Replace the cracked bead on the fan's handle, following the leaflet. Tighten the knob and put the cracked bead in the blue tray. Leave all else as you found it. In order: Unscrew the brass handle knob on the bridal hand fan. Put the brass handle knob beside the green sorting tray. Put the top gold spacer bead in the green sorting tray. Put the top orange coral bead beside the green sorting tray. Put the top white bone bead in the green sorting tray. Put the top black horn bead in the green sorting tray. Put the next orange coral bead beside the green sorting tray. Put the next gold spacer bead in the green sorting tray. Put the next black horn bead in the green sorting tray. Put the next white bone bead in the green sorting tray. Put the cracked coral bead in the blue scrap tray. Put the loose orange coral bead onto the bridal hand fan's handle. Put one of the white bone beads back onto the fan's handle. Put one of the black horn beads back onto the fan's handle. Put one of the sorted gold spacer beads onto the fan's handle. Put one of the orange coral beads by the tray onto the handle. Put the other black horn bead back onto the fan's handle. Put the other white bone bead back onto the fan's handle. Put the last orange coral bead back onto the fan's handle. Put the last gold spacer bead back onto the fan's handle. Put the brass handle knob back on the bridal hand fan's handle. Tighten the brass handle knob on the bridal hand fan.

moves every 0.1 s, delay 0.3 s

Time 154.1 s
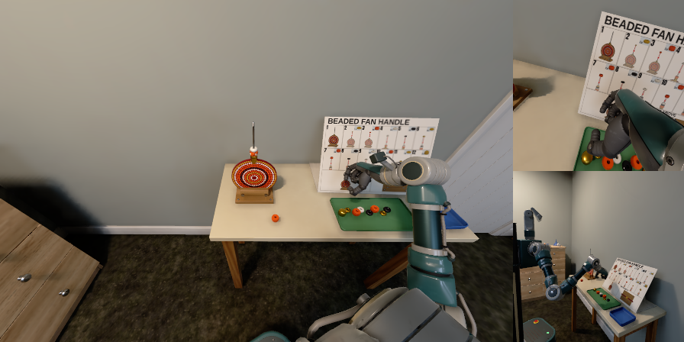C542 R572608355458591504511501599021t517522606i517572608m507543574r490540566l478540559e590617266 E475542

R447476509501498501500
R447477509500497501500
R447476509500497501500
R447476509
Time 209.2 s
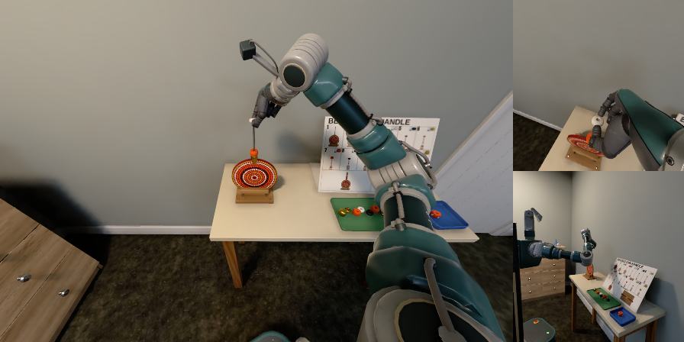C542 R498557367458591501502500600009t517530606i518563608m507545564r490542557l478541552e579565319 E475542

R499499500
R499498500
hold
hold
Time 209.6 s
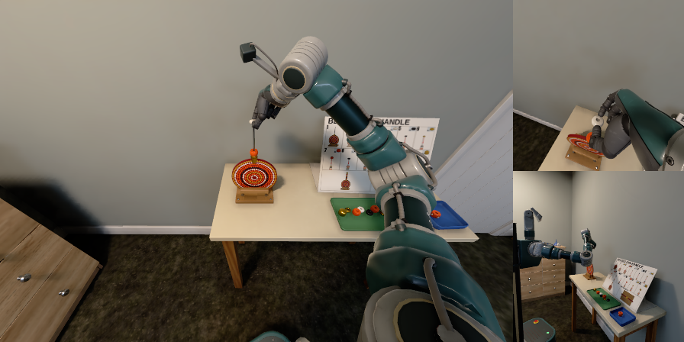C542 R498558368458591501502500600009t517529607i518562608m507545564r490542557l478541552e579566319 E475542

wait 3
R499500500
R499501500
hold
hold
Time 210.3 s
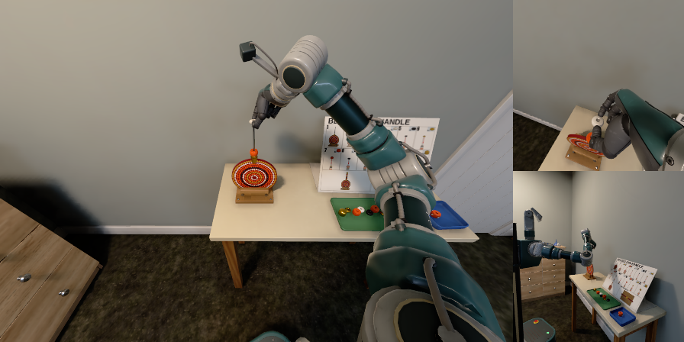C542 R498558367458591501502500600010t516529607i518562608m507545564r490542557l478541552e579566319 E475542

R499507501
R499514500
R499523500
R499529500
R499533500
